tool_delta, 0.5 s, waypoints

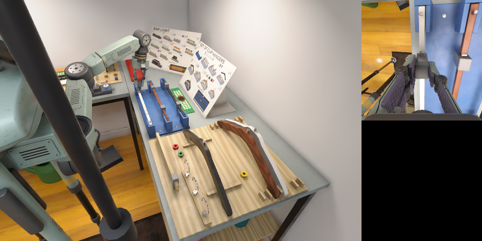R -250 556 1024, -19 98 -7, 93 20 32, 21. Base. Camera 681, -2 63 77, 100 3 0

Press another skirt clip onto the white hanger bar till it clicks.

R500496508486500500479 B500500500
